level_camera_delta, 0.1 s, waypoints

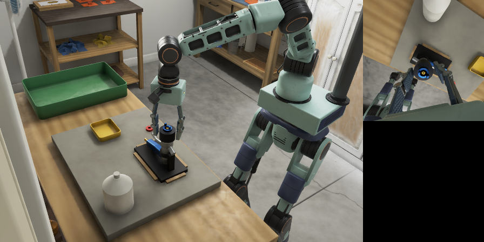R -17 663 879, 0 100 0, -97 0 24, 64. Base. Camera 1698, 3 58 82, 100 -4 0

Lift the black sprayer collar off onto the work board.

R500500501499577501500 B500500500
